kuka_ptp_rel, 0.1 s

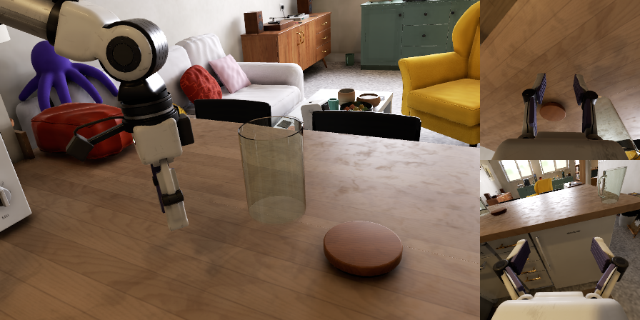R joints 111 43 105 99 -72 6, 582 -330 98, 76 64 -7, 63 -77 -14, 96. L joints 163 61 110 -64 -62 26, 440 493 172, 2 -7 -100, -13 99 -7, 46. Torso joints 746. Camera 450 4 460, 17 89 -43, 97 -24 -11

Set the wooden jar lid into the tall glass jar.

R: PTP_REL {A1 0.03, A2 0.04, A3 0.08, A4 -0.01, A5 0.02, A6 -0.07}
L: PTP_REL {A1 -2.60, A2 -1.32, A3 -1.91, A4 3.52, A5 3.27, A6 0.35}
